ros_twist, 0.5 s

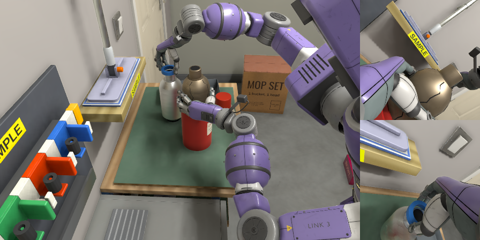R 516 -502 1073, 0 0 -100, 78 -63 0, 52, tips 16 14 124, 21 79 125, 4 82 125, -12 75 122. L 431 -345 1062, 11 -99 0, -99 -11 0, 89, tips 15 9 124, 20 -97 127, 4 -93 126, -13 -93 122. Base. Camera 494 434 1575, -1 -78 -63, -100 5 -5

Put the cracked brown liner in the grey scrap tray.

right_twist: {linear: {x: 0.000, y: 0.000, z: -0.018}, angular: {x: 0.00, y: 0.00, z: 0.00}}
right_gripper: {position: 0.037}
right_thumb: {thumb_x: 0.000, thumb_y: 0.000, thumb_z: 0.000}
right_index: {index_x: 0.000, index_y: 0.000, index_z: 0.000}
right_middle: {middle_x: 0.000, middle_y: 0.000, middle_z: 0.000}
right_ring: {ring_x: 0.000, ring_y: 0.000, ring_z: 0.000}
left_twist: {linear: {x: 0.000, y: 0.000, z: 0.000}, angular: {x: 0.00, y: 0.00, z: 0.00}}
left_gripper: {position: 0.074}
left_thumb: {thumb_x: -0.003, thumb_y: 0.000, thumb_z: -0.002}
left_index: {index_x: -0.001, index_y: -0.003, index_z: 0.000}
left_middle: {middle_x: 0.000, middle_y: 0.000, middle_z: 0.000}
left_ring: {ring_x: 0.000, ring_y: 0.000, ring_z: 0.000}
cmd_vel: {linear: {x: 0.000, y: 0.000}, angular: {z: 0.000}}
